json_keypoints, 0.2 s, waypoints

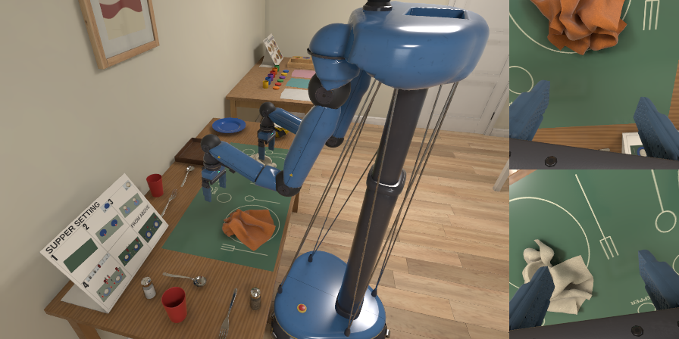R 440 -136 950, 0 0 -100, 0 100 0, 94. L 485 243 949, 0 0 -100, 0 100 0, 94. Base. Camera -128 1016 1719, 40 -72 -56, -88 -48 -1
{"right": {"points": [440.3, -136.4, 1069.9, 440.3, -193.4, 949.9, 440.3, -79.4, 949.9]}, "left": {"points": [484.9, 242.6, 1068.9, 484.8, 299.6, 948.9, 484.8, 185.6, 948.9]}, "base": [0.0, 0.0, 0.000]}

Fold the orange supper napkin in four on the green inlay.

{"base": [0.0, 0.0, 0.004]}
